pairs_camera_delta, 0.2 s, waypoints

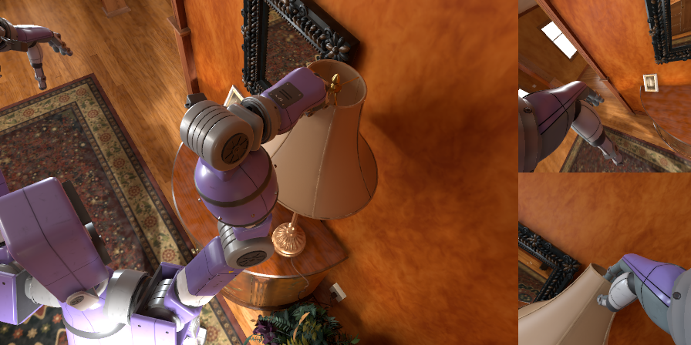R 84 -113 586, 39 9 91, 66 -72 -21, 6, tips 16 37 123, 23 62 124, 6 55 125, -10 43 56. L -493 -254 836, -3 50 86, -20 84 -50, 96, tips 15 12 123, 21 -106 124, 4 -106 125, -13 -107 122. Camera 1246, 3 -50 -87

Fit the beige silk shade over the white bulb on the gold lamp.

R: position x=-2 y=+0 z=-1 rotation rx=+0.2 ry=+0.2 rz=-0.1 grip=-6 thumb thumb_x=+1 thumb_y=+7 thumb_z=-2 index index_x=+0 index_y=-3 index_z=-1 middle middle_x=+0 middle_y=-3 middle_z=-1 ring ring_x=+0 ring_y=+0 ring_z=+0 | L: position x=+0 y=+0 z=+0
